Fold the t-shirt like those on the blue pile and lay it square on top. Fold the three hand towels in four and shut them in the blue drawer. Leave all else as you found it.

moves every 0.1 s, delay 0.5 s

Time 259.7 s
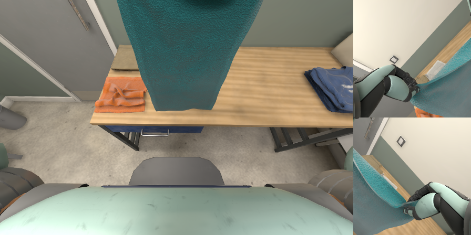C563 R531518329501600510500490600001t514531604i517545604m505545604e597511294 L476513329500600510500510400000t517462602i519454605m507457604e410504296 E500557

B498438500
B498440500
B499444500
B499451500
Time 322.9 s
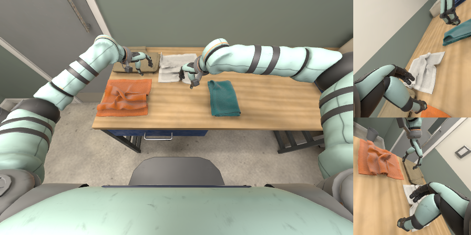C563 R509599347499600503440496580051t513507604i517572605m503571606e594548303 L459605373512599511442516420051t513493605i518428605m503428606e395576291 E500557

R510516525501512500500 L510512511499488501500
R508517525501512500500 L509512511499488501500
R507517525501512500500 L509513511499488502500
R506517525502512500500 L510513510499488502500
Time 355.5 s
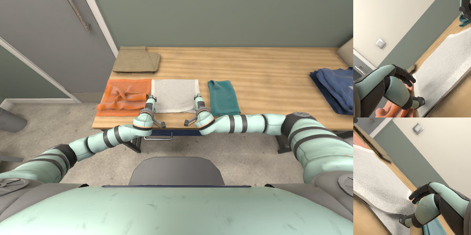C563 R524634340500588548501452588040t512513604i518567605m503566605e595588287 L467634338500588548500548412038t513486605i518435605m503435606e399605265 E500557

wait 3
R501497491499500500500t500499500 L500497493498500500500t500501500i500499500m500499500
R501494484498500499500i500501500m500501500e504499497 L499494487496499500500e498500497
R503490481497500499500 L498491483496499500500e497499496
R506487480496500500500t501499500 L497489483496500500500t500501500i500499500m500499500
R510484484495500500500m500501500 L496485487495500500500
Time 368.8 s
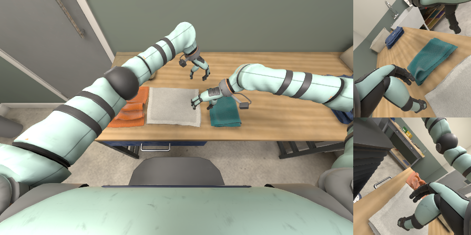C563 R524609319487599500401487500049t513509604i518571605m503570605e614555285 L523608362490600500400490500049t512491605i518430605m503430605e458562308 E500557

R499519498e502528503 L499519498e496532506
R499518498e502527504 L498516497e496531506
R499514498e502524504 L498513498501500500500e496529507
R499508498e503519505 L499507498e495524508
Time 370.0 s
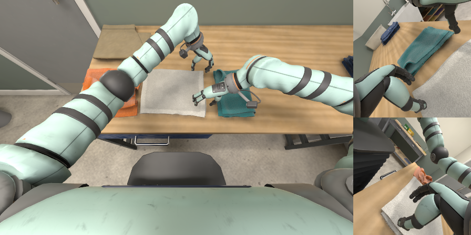C569 R524604307487599501401487500049t513509604i518571605m503570605e617559275 L523604350490599500401490500049t512491605i518430605m503430605e454571301 E500557

R498513498499500500500i500501500m500501500 L500514497t500501500
R498512498i500501500m500501500 L500512497501500501500
R498510498500500501500 L500510498
R498506498 L500506498
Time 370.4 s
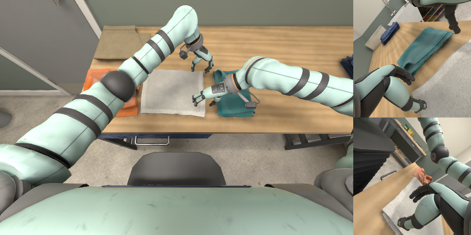C569 R524606307487599500401487500050t513508604i518571605m503571605e617560275 L523605350490599500401490500049t512492605i518430605m503430605e455571301 E500557

hold
hold
hold
L499498499
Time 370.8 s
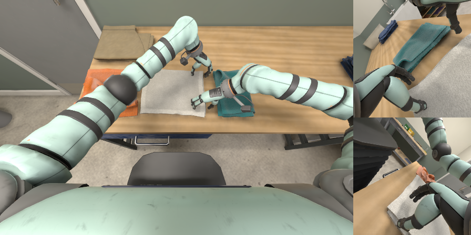C569 R524612307487599499401487500052t513507604i518572605m503572605e616564275 L524612350489599500401489500050t512492605i518429605m503429605e456574300 E500557

hold
R499499500
hold
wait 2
R499503499 L498503498
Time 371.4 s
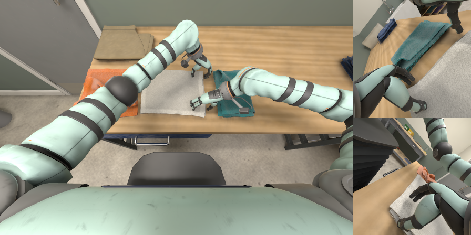C569 R523614306486599499401486500053t513507604i518572605m503572605e616565275 L524614350489599500401489500051t512493605i518429605m503429605e456574300 E500557

R499507498 L498507498499500499500
R499505498501501499500 L499505499
hold
R500499499500500500500 L499498498
hold
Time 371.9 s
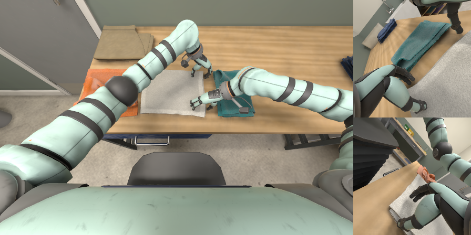C569 R523614306486599499401486499053t513507604i518572605m503572605e616565275 L524614350489599500401489500051t512493605i518429605m503429605e456574300 E500557

hold
hold
hold
R499498499 L499498499
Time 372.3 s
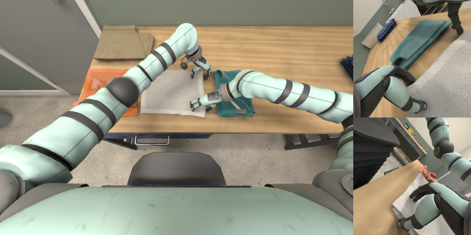C569 R523616306487599500401487500053t513507604i518572605m503572605e616566274 L524616350490599499401490500051t512493605i518429605m503429605e456575299 E500557

L498498500
hold
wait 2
R499500499 L499500498
R499502499 L499502498
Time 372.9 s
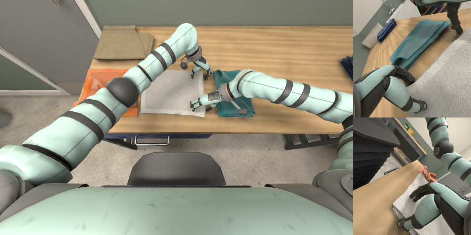C569 R524616306486599500401486500053t513507604i518572605m503572605e616566274 L524616350490599499401490500051t512493605i518429605m503429605e456575299 E500557

R499502499 L499502499
R499502499 L499501499
Lm500499500
hold
L499500499
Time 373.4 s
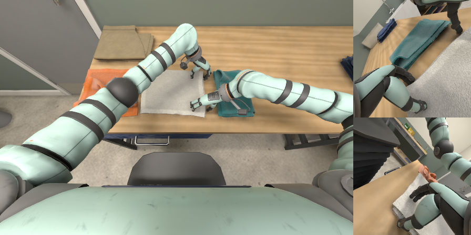C569 R524616306486599500401486500053t513507604i518572605m503572605e616566274 L524617350490599499401490500051t512493605i518429605m503429605e456575299 E500557

Rt501499500
Rt500502500i500498500m500498500 Lt500498500i500502500m500502500
R500500500t501513500i500492500m500496500 L500500499t501492500i499506500
R501500500t502527496i500483498m500491499 L501499499t502476496i499516498m500508499
R501500499t503540488i499474494m500486497 Lt503462489i499525494m500513497
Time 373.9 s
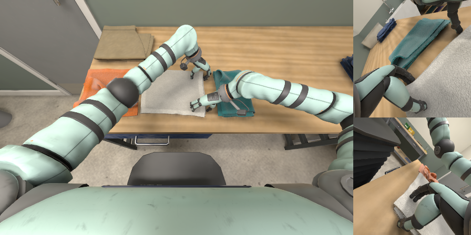C568 R524617306487599500401487500053t512507604i518572605m503572605e616567274 L524617350490599500401490500051t512493605i518429605m503429605e457575299 E500557

R501499499t504538484i499473492m500483496 L501499498t504460484i499527492m500517496
R501499499t502521490i499482494m500486497 L501498498t503473489i500519494m500515497
R501499498t501509497i500488497m500492499 L501498499t501486494i500513497
R502499498t501503500i500493499m500497501 L501498499t500494498i500508499m500502501
R502499499t499492504i501499501m500501502 L501498499t499505502i500500501m500497502
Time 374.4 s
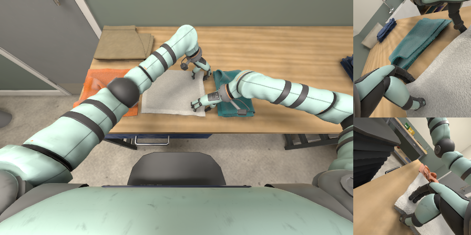C568 R524617307487599500401487500029t513522604i518562605m503566605e616567274 L525617350490599499401490500033t513482604i517439605m503434605e457575299 E500557

R501499499t499484505i501505502m500504502 L501499499t498513504i500494502m500494503
R501500499t499486504i501502501m500501501 L501499499i501496502m500497502
R501500499t499489503i501502501 L501499499t498510503i501497501
R501499499t500499501i500499501m500498501 L501498498t499502501i500502500m500502500
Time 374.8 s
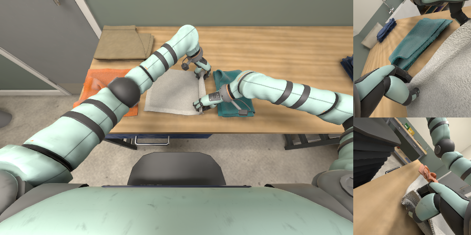C568 R525617306486599500401486500005t514537599i517554603m503555603e616567273 L526617350490599500401490500005t515465600i517448603m503448602e458575299 E500557

R501498499t500508498i500497499m500498499 L501498498t500494499i500505498
R502499499t502524493i499487496m501493498 Lt502478493i499514496m500506498
R502499499t504535484i499478491m501488495 L501499499t504466484i499521491m501510496
Rt505534480i499477489m501487494 L502498499t505466481i499522490m501512495
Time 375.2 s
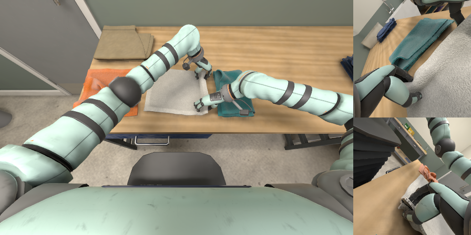C569 R526617306486599500401486500021t513523604i518556605m503557605e617566273 L526617350490599499401490500019t513475604i518443606m503443605e459574299 E500557

R501499499t504529482m500489495
R502499499i499477490 L501498499t505470482i500520490
R502499499i499477489m500490496 L501499499i499521490m500508497
R501499499i499476489m501489496 L501499498t504470482i499522490
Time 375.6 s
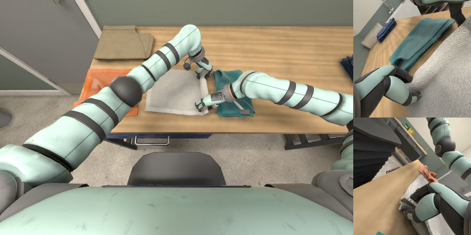C569 R527617306486599500401486500008t513533602i518552604m503554604e617566272 L527617350490599499401490500007t513469603i517450604m503447604e460574299 E500557

Rt504529482i500475488 Lt504469481i499523489m500510496
Rt504529482m500488495 L499498499
Lt504468480i499523488m500510495
Rt504530481 Li499524488
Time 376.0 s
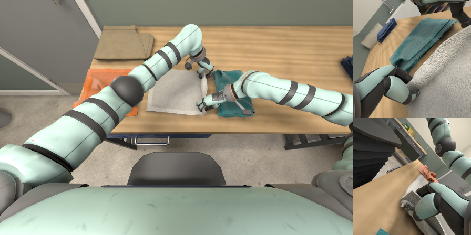C569 R528617306486599500401486500003t514536602i517552604m503551604e618565272 L528617350490599499401490500003t514466602i517451603m504451603e461573299 E500557

Ri500474487 Lm500510495
Ri500474488 Li499524488
Lt505467480m500510495
R499498499
